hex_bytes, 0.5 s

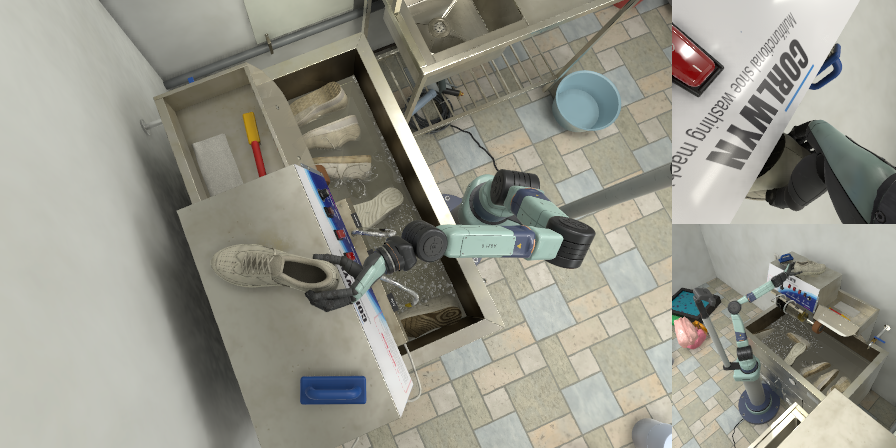R -41 819 40, -98 -3 18, -17 -9 -98, 60, tips 14 7 124, 22 81 126, 4 83 125, -12 81 121, -27 87 110. Camera 1627, 0 98 18, 100 0 0

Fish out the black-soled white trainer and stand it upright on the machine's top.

8047FF7FF80080080085B8167FE7FF8008008008008008007F681380A800800800
